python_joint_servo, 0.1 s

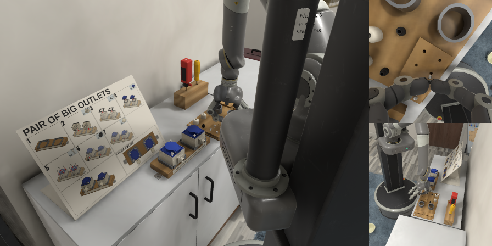R joints -17 47 -11 116 25 22 81, 534 81 44, 0 1 -100, -29 -96 0, 2, tips 0 -15 158, 30 117 163, 0 10 160, -30 117 164. Torso joints 780. Base. Camera -335 336 674, 81 -8 -58, -10 -99 -1
arm.servo_j([-0.295, 0.815, -0.196, 2.030, 0.441, 0.386, 1.414])
arm.gripper.move(0.002)
arm.move_thumb(0.000, -0.015, 0.158)
arm.move_index(0.030, 0.117, 0.163)
arm.move_middle(0.000, 0.010, 0.160)
arm.move_ring(-0.030, 0.117, 0.164)
torso.move(0.780)
base.move(0.000, 0.000, 0.000)

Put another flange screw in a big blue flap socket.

arm.servo_j([-0.409, 0.720, -0.259, 2.080, 0.416, 0.452, 1.469])
arm.gripper.move(0.000)
arm.move_thumb(0.000, -0.012, 0.156)
arm.move_index(0.030, 0.109, 0.169)
arm.move_middle(0.000, 0.007, 0.157)
arm.move_ring(-0.030, 0.109, 0.170)
